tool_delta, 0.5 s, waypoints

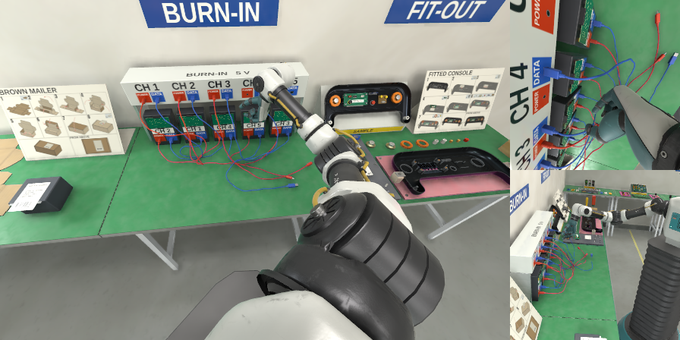R -33 462 697, -84 41 34, 44 90 -1, 13, tips 15 27 124, 15 66 125, 7 44 74, -10 40 66, -21 39 60. Base. Head -49 49. Camera 688, 1 76 65, 100 -2 0

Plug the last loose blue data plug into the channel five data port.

R470522465471470453500t500500500i500500500m500500500r500500500l501501499 B500500500
